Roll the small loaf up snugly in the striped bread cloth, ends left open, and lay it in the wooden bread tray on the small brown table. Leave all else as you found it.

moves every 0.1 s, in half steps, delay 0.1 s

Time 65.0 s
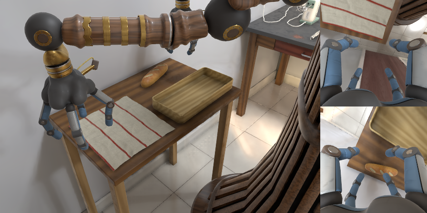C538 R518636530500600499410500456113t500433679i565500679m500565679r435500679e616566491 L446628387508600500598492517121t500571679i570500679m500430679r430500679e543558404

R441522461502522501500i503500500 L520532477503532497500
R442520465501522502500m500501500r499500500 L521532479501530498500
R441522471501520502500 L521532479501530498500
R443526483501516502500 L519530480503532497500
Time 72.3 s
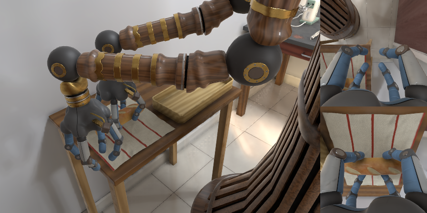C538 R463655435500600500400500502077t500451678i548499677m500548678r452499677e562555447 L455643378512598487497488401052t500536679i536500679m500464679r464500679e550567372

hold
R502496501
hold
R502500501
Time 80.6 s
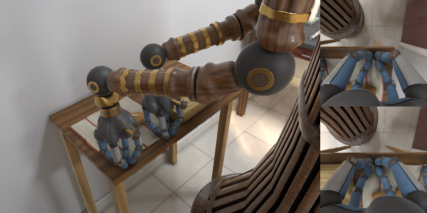C538 R503666427512599488401512502014t500484679i517500679m500518679r482500678e590566465 L469666395512599488497488401014t500516679i515500680m500482678r484502679e553567363

R496504501t500505500i494500500m500495500r504500500 L504504507t500495500i493500499m500504500r505498500
R496502501t500505500i494500500m500496501r504500501 L504502505t500495499i493500499m500504500r505498500
R496502501t500506500i494500500m500496501r504501501 L504502505t500494500i494500500m500503501r504499501
R496502499t500506499i493500499m500496500r504501500 L504502507t500494500i493500501m500504501r505499501
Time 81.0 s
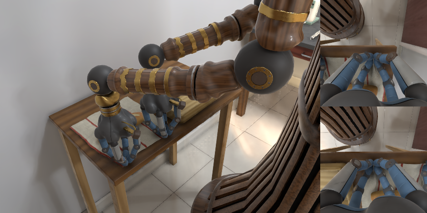C538 R502666427512599488401512502005t500488680i512500680m501512679r487498679e589565464 L469666396512599488497488401007t500513680i511500680m500486679r488502679e553567365

R496502499t500507499i491500500m499495500r505502500 L506502507t500493499i491500500m500504500r506498500
R496502499t500509499i490500499m499494500r506502500 L504502507t500490499i490500498m500506500r508498501
R496502501i492500498m499498499r502502499 L504504507t500488498m499508499r510497499
R499502502t500510495i486500495m499491496r509502496 L504504505m499510500r507497498
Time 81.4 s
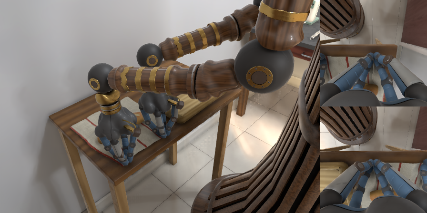C538 R501666427512599488401512502002t500490683i510501684m500511681r487498681e588565463 L470665397512598487497487401006t500513685i509500683m501487682r491503683e553567365

R499492504t500511493i484499492m499489494r511503494 L502496506m499512498r504497497
R498480507t500510494i484499493 L498486507t500485493i488500494m499510493r512497494
R494468508 L494474508t500485493i486500493m500513490r516499493
R493462511t500508496i486499494m500490495r510502495 L493462511
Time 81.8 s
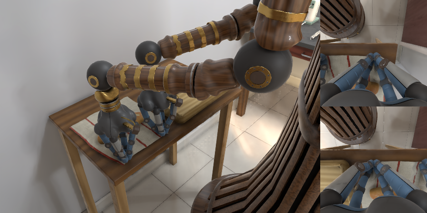C538 R499661429512599488401512502001t500491681i510501684m500512681r487498681e588566464 L468661399512598487497488401005t500510684i509499683m501486683r490500684e553567366

R493464512 L495464512
R493470511e497498490 L495472510m499515492
R496484507 L498484507
hold
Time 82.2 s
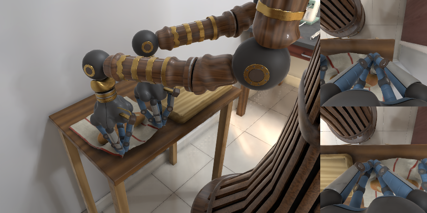C538 R497656430512599488401512502001t500491682i509501683m499512681r487499681e588565463 L467656401512598488497488401005t500510684i509499683m501486683r490500684e552567368

R502500501
L502500499
hold
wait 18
R493490512 L491490511
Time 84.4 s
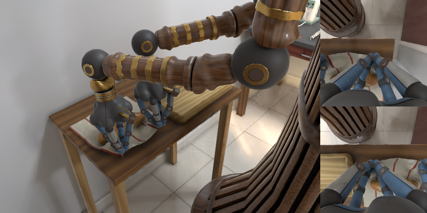C538 R497656430512599488401512502001t500491682i509501683m499512681r487499681e588565463 L467656400512598487497488401005t500510684i509499683m501486683r490500684e552567369

R483482526 L479482521
R475478536 L470476532
R471476542 L463474536e479484590
R467476543 L462476540
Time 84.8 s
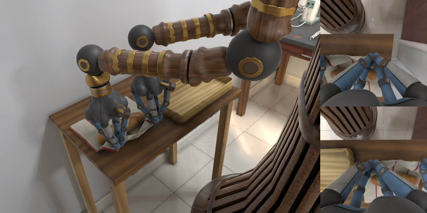C538 R493652436512599488401512502001t500491682i509501683m499512681r487499681e585565462 L461653405512598488497488401005t500510684i509499683m501486683r490500684e549565383

R463480544499500498500 L463480544
R463486544499500498500 L461484543498500501500
R461490543 L461490543498500499500
R461498543500500500500 L461496543
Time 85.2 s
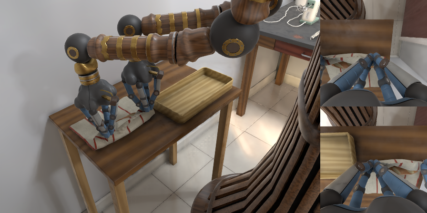C538 R483649447513598486401513501002t500491682i509501683m499512681r487499681e577562458 L451649416514598487497487401005t500510684i509499683m501486683r490500684e540560399

R461504543 L461502543498500501500
R466512539500500500500 L466512539496502501500
R472518533500500500500 L470518534498502501500
R478518525500500500500 L479518527
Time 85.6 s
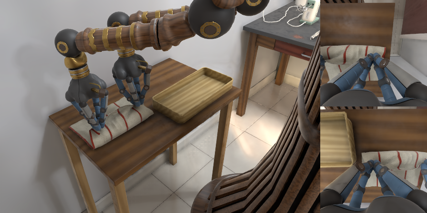C538 R476651455514598485401514501001t500491681i509501683m499512681r487499681e566558457 L443651424515598485496486401005t500510684i509499683m501486683r490500684e529553409

R484516517500500500500 L487514519
R494508508t500509495i486499493m501489494r511501494 L494506508
Ri487499494m501490495r510501495 L501502502
hold
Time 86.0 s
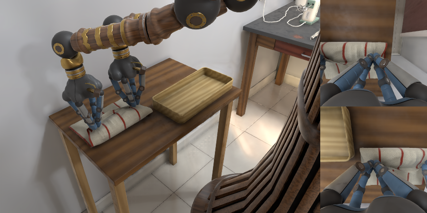C538 R472654458515598485401515501002t500491681i509502683m499512681r487499681e562557457 L440653427515598485496486401005t500510684i509499683m501486683r490500684e525550410

Rt500508496
hold
hold
hold
hold
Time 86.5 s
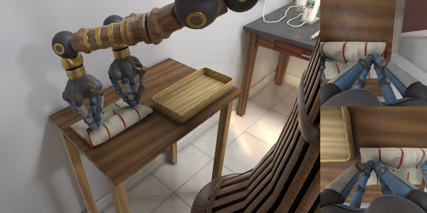C538 R472654458514598485401515501002t500491681i509502683m499512681r487499681e562557457 L440654427514598485496486401005t500510684i509499683m501486683r490500684e525550410

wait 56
R501498502t500504497i491498496m501494496r507501496 L502502501t500490496i491501496m499510494r510500496
R499498502t500491499i506498499m501507498r494501498 L501502502t500505499i506501500m499496497r495500499
R499498502t500480499i522499497m501520498r477501501 L501502502t500519497i522501498m498482498r479500497
R499498504t500478499i524499497m500525501r478501499 L501502502t500523495i525501498m498480497r476500497
R499498504t500481500i527500500m500518500 L501500502t500519496i530500498m499481499r472500499
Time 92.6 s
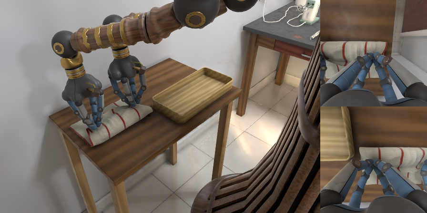C538 R472654459514598485401515501034t500473680i523500680m500527679r471499680e562557457 L439654428514598485496486401032t500526681i523500681m500474679r477500681e524550411

Rt500491498i513500498 L501496502i514500497m500490499r487500498
R501496502 L501496504498500501500i505500498m500495500
R501496504t500499499i500500498 L501496504i499500499
R499498504 L499496502500500500500i499500500
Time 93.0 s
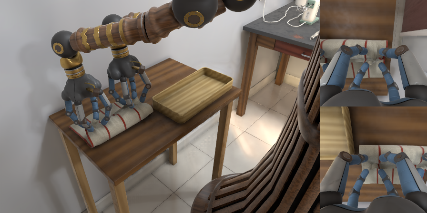C538 R471653460514598485401515501052t500464678i536500679m500536679r464500679e561556457 L439654428514598485496485401051t500535679i537500679m500464678r464500679e523550411

R497498505e485492492 L497496503
R491492511 L491490513
R483486520 L482486522e469474522
R474488533505500503500 L471488529503500503500e464470521
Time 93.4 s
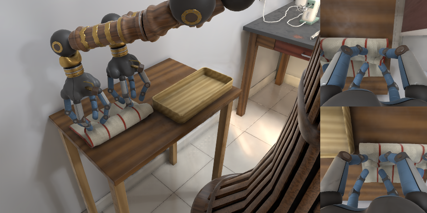C538 R469652462514598485401515501052t500464679i536500679m500536679r464500679e558555456 L437652430514598485496485401051t500535679i536500679m500464678r464500679e520547414

R469492543509500508500 L463490536509500508500e467476514
R469498549515500514500 L457498538515500514500e481484506
R471506550521500521500 L454504536521500521500
R474510552523500522500 L455508532523500522500
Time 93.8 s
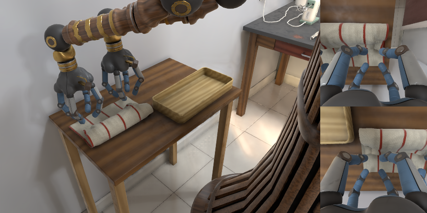C538 R462652472507600493400507502052t500464679i536500679m500536679r464500679e557555458 L427652439507600493497493400051t500535679i536500679m500464678r464500679e517544415

R473512550523500522500 L455510532523498522500
R476522547521500521500 L459522529521498521500
R478534540518500518500 L464532525518500518500
R488544522512500511500 L479542514512500511500
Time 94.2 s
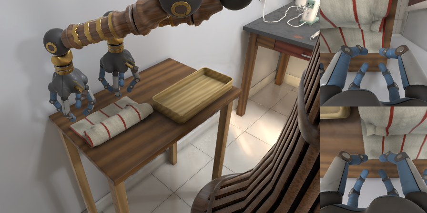C538 R454657484491599510400490502052t500464679i536500679m500536679r464500679e559556460 L415657447491599510497510401051t500535679i536500679m500464678r464500679e514544414

R498546507 L495546504506500507500
R502536499 L502536499
R504522499 L506522498
R504510499501500502500 L506508498
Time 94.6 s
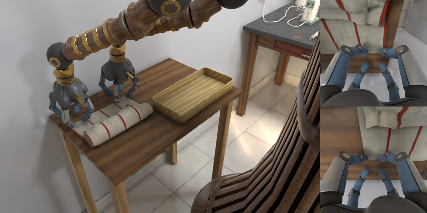C538 R453666485489599512401488501052t500464679i536500679m500536679r464500679e557555461 L414665448488598513497512401050t500534679i536500679m500464678r464500679e508542411

Lt500502500
hold
hold
Rt500502501i498500501m500497500r504500500 L506502498t500499500i498500500m500502500r502500500
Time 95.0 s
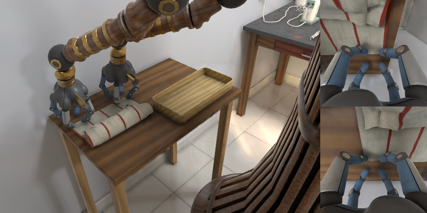C538 R453666485488599512401488501052t500465678i536500679m500536679r464500679e557555461 L414665448488598513497512401051t500535678i535500678m500464678r464500679e508542411

R503502497t500504501i496500501m500495500r506500500 L508502498t500497500i496500500m500504500r505500500
R503502495t500504500i495500500m500495500r506500499 L510502497
R503504495t500505500i494500500m500494500r506500500 L512502499t500497501i496500500m500504500r505500500
R502504493t500505500i494500500m500494500r506500500 L512502499t500497501i496500500m500504500r505500500
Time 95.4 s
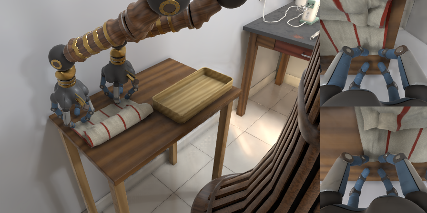C538 R453666484488599512401488501039t500471679i530500679m500530679r471500679e557555461 L415666448488598513497512401042t500530678i531500678m500468679r470500679e509543411

R502502493t500504500i495500500m500494500r505500500 L512502499t500497501m500504500r505500500
R502502493t500504501i495500500m500494500r506500500 L512502499t500497501i496500501m500504501r505500500
R502502493t500504501i495500500m500494500r506500500 L513502500t500497501i496500501m500504500r505500500
R502502493t500504500i495500500m500494499r506500499 L515504500t500496501i496500501m500505500r505500500
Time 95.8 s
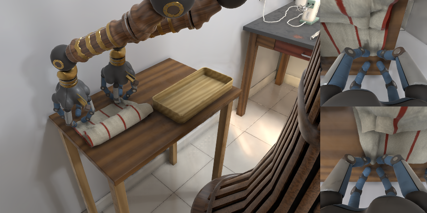C538 R453666483488599513401488501026t500477679i523500679m500523679r478500680e557555461 L416666448488598512497512401032t500525678i525500679m500473679r476500679e511544411

R502502493t500505500i495500500m500494499r507500499 L513504500t500496500i495500500m500506500r505500500
R502502493t500505500i495500500m500494500r506500500 L512504499t500496500i495500500m500505500r505500500
R503502495i495500500m500495500r505500500 L512504499t500496501i495500501m500506500r506500500
R503502495t500504500i495500500m500495500r505500500 L512502499t500497501i496500501m500506500r506500500
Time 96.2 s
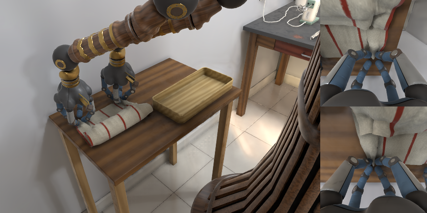C538 R453666481488599513401488501014t500483678i518500679m500517679r484500679e557555460 L418666448488598513497512401021t500519678i519500679m500479679r481500679e513545411

R502502493t500504500i495500500m500494499r506500499 L512502499t500497501i496500501m500506500r506500500
R502502493t500504501i495500500m500495500r506500500 L512504499t500496500i495500500m500506499r506500499
R502500493t500504501i495500500m500495500r506500500 L512502499t500496500i495500500m500506499r506500499
R502500493t500505500i495500500m500494500r506500499 L513502500t500496501i495500500m500506500r506500500
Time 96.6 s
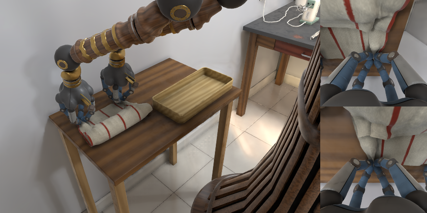C538 R453666480488598513401488501005t500488680i513501680m500512680r489500681e557555460 L419666448488598513497512401008t500513679i513500679m500486679r488500679e515546411

R502500493t500506499i493499499m500492500r509500500 L513500500t500496500i495500500m500505500r505500500
Rt500507499i498499499m500491500r509500499 Lt500495499i499500499m500506499r507500500
R503500495t500504498i495499498m500490498r510500498 L508500498t500493499m500508500r509500500
R507490494t500507496i489498495m500487494r513500495 L507492496m500509501r510500499e502496506
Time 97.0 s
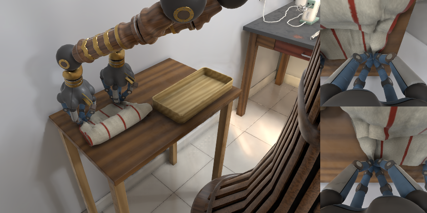C538 R453666479488598513401488501002t500489681i513502681m500511684r490500683e557555459 L420666448488598513497512401004t500511680i514498680m500488681r490499682e517547411

R508478493t500508495i487498494m500486493r514500493 L510480493t500499499i498502499m500510499
R510468491 L512466490t500494497i492502497m500511495r511501495
R513462488t500508496i490499495m499489495r511500495 L515462487t500491496i489501496m499514493r514500494
R516466489 L515466487i490500495
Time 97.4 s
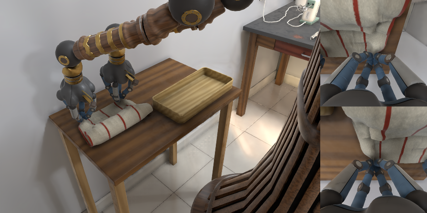C538 R455660477488598513401488501003t500488681i513501681m502510683r492500683e562557459 L422660446488598513497513401002t500512681i514500681m502490683r491500683e524550411

R512472490 L512474490t500491495
R507484494i489499495m498488494r511500495 L507486494t500491495i490501495
hold
hold
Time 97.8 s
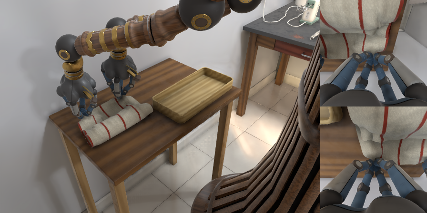C538 R456656476488598513401488501003t500488681i513501681m502510683r492500683e565558459 L423656445488598513497513401001t500511681i514499680m502490683r491500683e527551410

L502498501
hold
hold
R504498499
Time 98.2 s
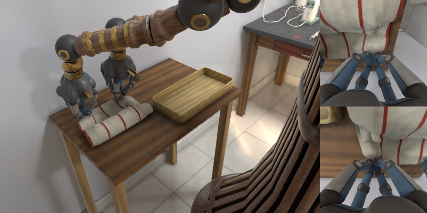C538 R456656476488598513401488501003t500488681i513501682m502510683r492500683e565558459 L423656445488598513497513401001t500511681i514499680m502490683r491500683e527552410

R504498499
hold
hold
R510488493 L510486491
R522476483 L519474480
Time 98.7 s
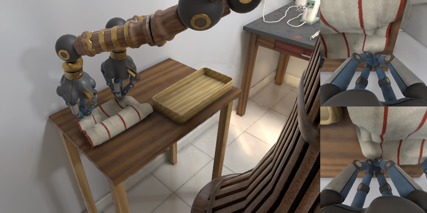C538 R456656476488599512401488501003t500488681i513501682m502510683r492500683e566559459 L424656445488598513497513401001t500511681i514499680m502490683r491500683e529552410

R531466476 L526464469
R536464473e535512498 L531460464e536520481
R538466468 L534464461
R539472463 L538470460
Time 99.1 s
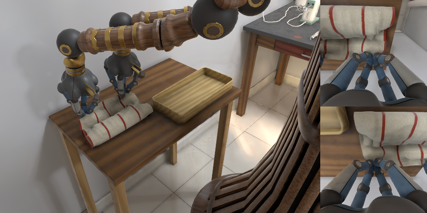C538 R463648470487598513401487501003t500488681i513501682m502510683r492500683e576562460 L429648438487598513497513401001t500511681i514499680m502490683r491500683e539558403

R539482461500502500500i489499494 L541480455
R540490459t500509495i488499494m498487494r512500494 L543490454
R542500458502500499500r513500494 L545500453502500499500
R542508458 L545508453
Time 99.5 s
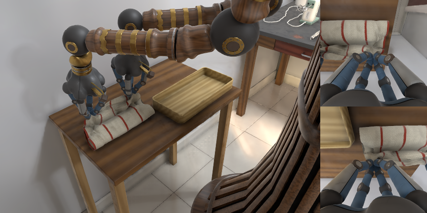C538 R471645461487598513401487502003t500488681i513501681m501510684r492500683e585565464 L438644429487598513497513401001t500511681i514499680m502490683r491500683e548564388

R541512461500500500500t500509496i489499494m498488494r511500495 L541514456
R539514463t500508496 L540518459502500499500
R535514465i490499495 L537520462
R534516467501500502500 L535520465
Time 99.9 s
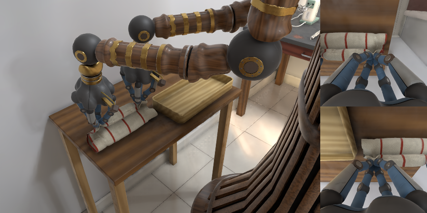C538 R481648451487598514401487502002t500488681i513501681m502510683r492499683e590566467 L447648418487598514497513401001t500511681i514499680m502490683r491500683e552567368

R531516470 L532518468
R529514471 L533516469502500501500e501496420
R528514473 L529514473e499494425
R526514476 L527514471
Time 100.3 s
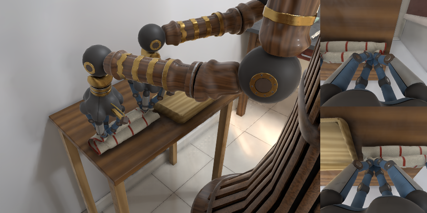C538 R487652445486598515401486502003t500488681i513501681m501510683r492499683e594567470 L454652411486598514497514401001t500511681i514499680m502490683r491500683e553566350

R523516481 L524516476
R520518484 L523516479
R518516484 L522516483
R517514487501498502500 L518514484
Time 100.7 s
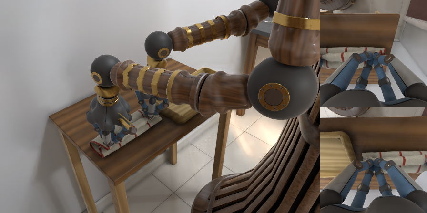C538 R491656440486598515401486502003t500488681i513501681m501510683r492499683e595567471 L459656406486598515497514401001t500511681i514499680m502490683r491500683e554565341

R510508493 L510508491
R506502498500500500500
L502498501
hold
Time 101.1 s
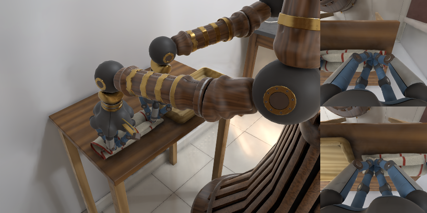C538 R492657439486598515401485501003t500488681i513501681m502510683r492499683e595567471 L460657405486598515497515401001t500511681i514499680m502490683r491500683e554564339

hold
hold
R501498502
hold
L501498502
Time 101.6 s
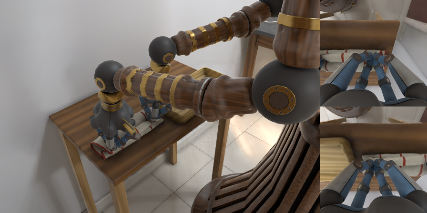C538 R492657439486598515401485501003t500488681i513501681m501510683r492499683e595567471 L460657405486598515497514401001t500511681i514499680m502490683r491500683e554564339

hold
L502498501
L502498501501500502500
hold
